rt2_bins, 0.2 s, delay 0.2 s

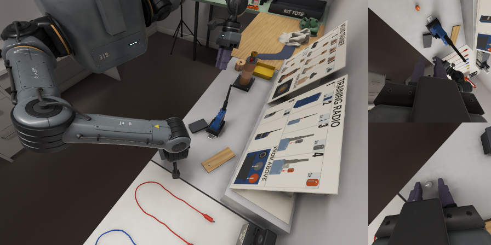R 430 -72 24, -45 20 -87, 40 92 0, 38. L 403 262 274, 17 -40 -90, 83 -43 35, 24. Base. Camera 717 -269 673, -43 43 -80, 71 71 0

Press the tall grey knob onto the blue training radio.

0 128 128 128 128 128 128 254 128 128 128 128 128 128 189 128 128 128
